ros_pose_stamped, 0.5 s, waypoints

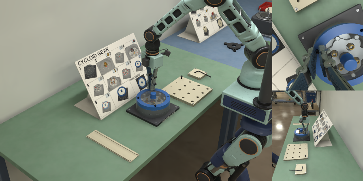R 448 228 83, 0 1 -100, -98 18 0, 9. Base. Camera -506 1442 1064, 55 -63 -55, -76 -65 0
pose: {position: {x: 0.4481, y: 0.2280, z: 0.0830}, orientation: {x: -0.642, y: 0.767, z: 0.003, w: 0.003}}
gripper: {position: 0.0086}
base: {forward: 0.0000, left: 0.0000, turn_left: 0.000}

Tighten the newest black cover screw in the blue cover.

pose: {position: {x: 0.4478, y: 0.2277, z: 0.0819}, orientation: {x: -0.107, y: 0.994, z: 0.001, w: -0.003}}
gripper: {position: 0.0000}
